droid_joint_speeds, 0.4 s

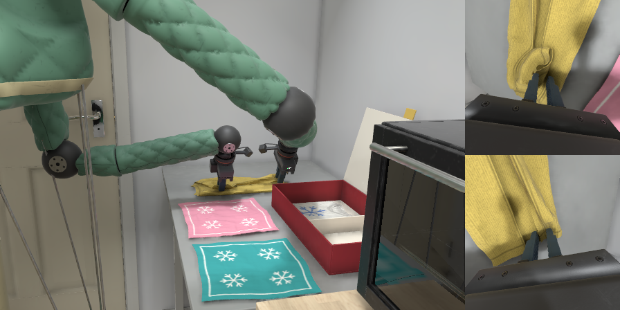R joints 47 29 -72 73 66 -49 -113, 862 -89 24, 23 41 -88, 43 77 47, 17. L joints 7 -5 -34 92 -29 -102 -1, 633 -26 29, 23 41 -88, -43 -77 -47, 17. Torso joints 938. Base. Camera -239 -1070 506, 64 72 -26, 75 -66 1

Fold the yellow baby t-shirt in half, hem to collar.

[-0.01, 0.05, 0.01, 0.06, 0.00, -0.01, 0.00, 0.84, -0.01, -0.03, -0.03, 0.01, -0.03, -0.02, 0.02, 0.85, 0.000, 0.000, 0.000, 0.000]
